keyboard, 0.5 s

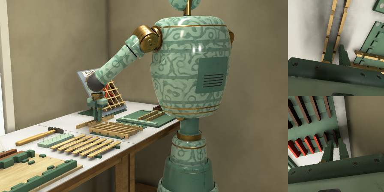R 229 523 2416, 5 100 8, 49 -9 86, 16. L -262 546 2054, 0 100 0, 87 0 -50, 16. Base. Camera 569, 0 20 98, 100 0 0

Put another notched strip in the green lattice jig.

L> f4 x16
